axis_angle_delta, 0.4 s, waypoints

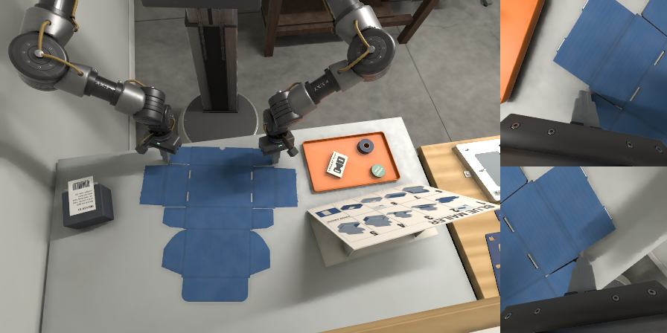R 494 -151 24, 26 -9 -96, -36 -93 -1, 0. L 504 241 24, 26 7 -96, 31 -95 1, 0. Base. Camera 862 101 910, -35 5 -94, 2 100 4

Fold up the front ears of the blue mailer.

right position: 0.0 0.8 1.0; rotation: 1.00 -0.02 0.03 14.8; gripper: 0.0
left position: 0.0 -1.0 1.0; rotation: -1.00 0.02 -0.07 14.6
base: 0.0 0.0 0.0
